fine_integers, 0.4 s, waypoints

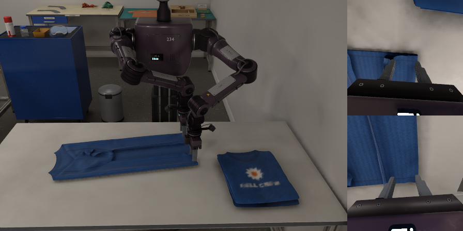R 235 108 844, 0 -1 -100, -99 -16 0, 49. L 443 150 842, 0 0 -100, 99 15 0, 47. Base. Camera 1639 37 1753, -87 1 -50, 1 100 1
23522,10798,84372,23922,-20304,67,4868,44286,15024,84188,20424,23845,32,4674,0,0,0

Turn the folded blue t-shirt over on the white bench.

23562,11230,84219,23948,-20317,41,4867,44302,14959,84178,20368,23905,-23,4674,0,-13,3
